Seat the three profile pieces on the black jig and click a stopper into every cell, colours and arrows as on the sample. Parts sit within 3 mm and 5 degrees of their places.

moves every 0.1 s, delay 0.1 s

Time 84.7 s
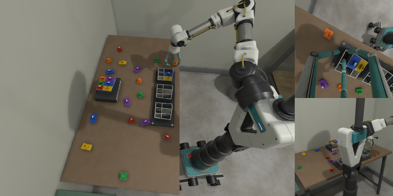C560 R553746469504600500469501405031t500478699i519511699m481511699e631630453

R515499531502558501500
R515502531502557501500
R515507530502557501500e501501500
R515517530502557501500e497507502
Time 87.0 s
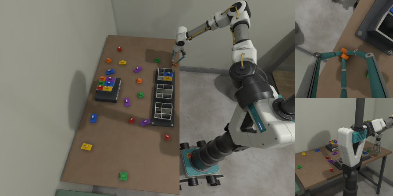C560 R563766491500600500401500511016t500487699i513508699m486508699e626634455

Rt500505500m503498500
Rt500501500i499499500m501500500
R500497499t500506497i491494496m509495496
R500490498t500512495i483490493m517491493
R498480496t500516493i479488490m520488491
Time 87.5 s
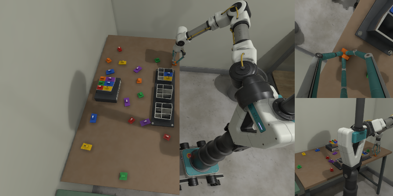C560 R563766491500600500401500511010t500491699i511506699m489507699e626634455

R488466486500500501500i480489491m519489492
R476456474t500513495e510494497
R461453460500500502500m520489492e504498499
R451457451500500503500e496502501
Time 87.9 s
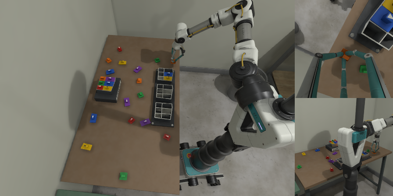C560 R555753484498600500401498511009t500492698i510506699m489506698e630631453

R446469446500500503500e485506504
R447483447500499503500e476511506
R456496455
R468504467500500502500
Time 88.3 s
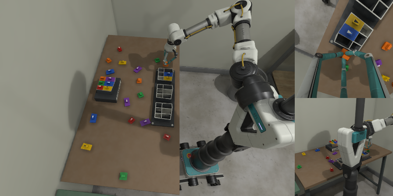C560 R539745468495600501401495510009t500492698i510506699m489506699e627632454

R482509481
R493511491
R499509497
R501505499i480490491m520490491
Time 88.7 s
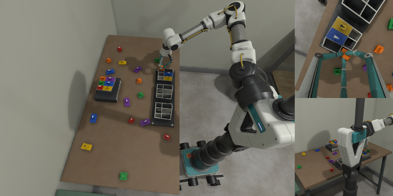C560 R532749461494600500401494510009t500492698i510506699m489506699e620635456

hold
hold
R501499499
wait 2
R502501499500499500500
R502503499500498500500
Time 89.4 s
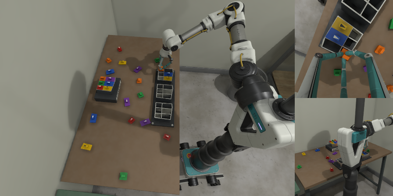C560 R532750461494600500401494510009t500492698i510506699m489506698e620635456

R502506499
R502507499t500512496i479491491m521491492
R501508499
R501508499
